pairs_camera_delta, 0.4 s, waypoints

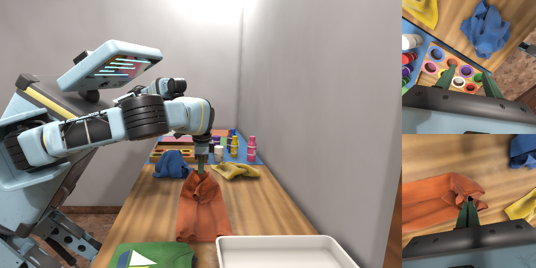R -1 130 982, -2 91 41, -3 -41 91, 2. L -116 -26 1316, -1 98 22, -93 7 -37, 60. Base. Camera 455, 2 -98 -22

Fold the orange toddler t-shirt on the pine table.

R: position x=+1 y=-23 z=-36 rotation rx=+0.3 ry=-0.1 rz=+0.2 grip=-2 | L: position x=+0 y=+1 z=-1 | base forward=+0 left=+0 turn_left=+0.0
